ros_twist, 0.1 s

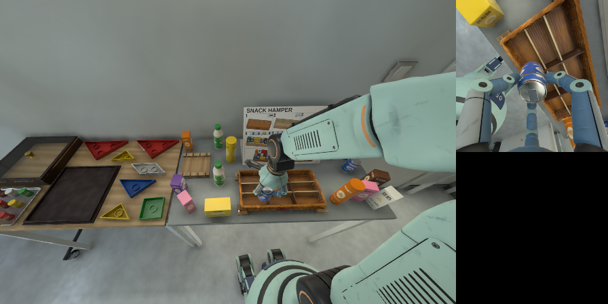R 279 17 945, -1 0 -100, 40 -92 0, 46, tips 0 -31 146, 28 16 146, -27 15 146. Base. Camera 49 199 1490, 62 -9 -78, -14 -99 0

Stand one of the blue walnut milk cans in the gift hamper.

twist: {linear: {x: 0.001, y: 0.006, z: -0.036}, angular: {x: 0.00, y: 0.00, z: 0.00}}
gripper: {position: 0.032}
thumb: {thumb_x: 0.000, thumb_y: 0.000, thumb_z: 0.000}
index: {index_x: 0.000, index_y: 0.000, index_z: 0.000}
middle: {middle_x: 0.000, middle_y: 0.000, middle_z: 0.000}
cmd_vel: {linear: {x: 0.000, y: 0.000}, angular: {z: 0.00}}
